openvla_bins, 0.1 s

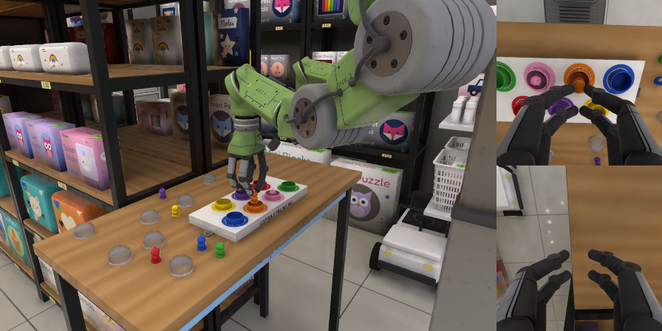R 203 -92 1235, 2 94 33, -61 27 -74, 27, tips 18 -22 147, 18 21 147, -18 22 147, -18 -22 147. L 0 55 838, 3 95 32, -61 27 -74, 13, tips 18 14 147, 18 -15 147, -18 -8 144, -18 8 144. Base. Camera 403, -2 -94 -33

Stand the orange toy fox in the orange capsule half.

128 128 128 128 128 128 55 128 128 128 128 128 128 128 128 128 128 128 128 125 127 130 128 128 128 0 128 128 128 128 128 128 128 128 128 128 128 128 124 128 128
